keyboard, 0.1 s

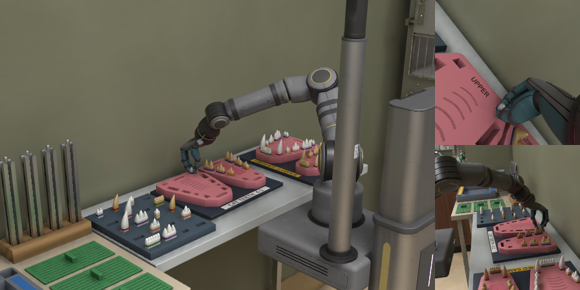R -78 756 1849, 5 100 1, -76 3 65, 8, tips 13 26 104, 17 48 105, 3 46 106. Base. Camera 1605, 0 34 94, 100 0 0

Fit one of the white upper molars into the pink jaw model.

> x8 thumb 0 -4 1 index 0 2 1 middle 0 2 1
